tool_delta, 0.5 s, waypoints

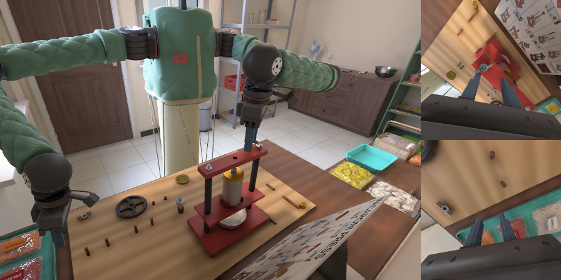R -382 509 366, -14 99 -6, 36 0 -93, 33. L 118 286 505, 0 100 0, -37 0 -93, 43. Base. Camera 571, 1 49 87, 100 -3 0

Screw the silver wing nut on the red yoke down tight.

R500500500 L544490501500500473501 B500500500
